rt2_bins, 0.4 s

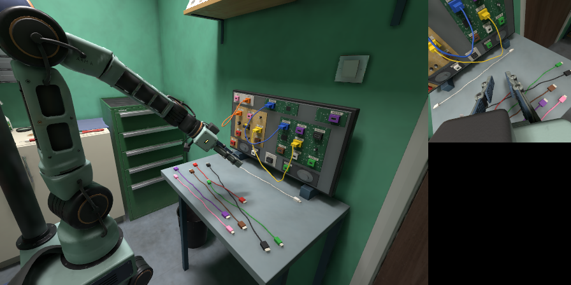R 504 -99 160, 65 -41 -65, -56 -83 -4, 34. Base. Camera -14 -516 488, 65 67 -37, 72 -69 2

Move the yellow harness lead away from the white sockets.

0 148 119 124 177 127 100 205 128 128 128
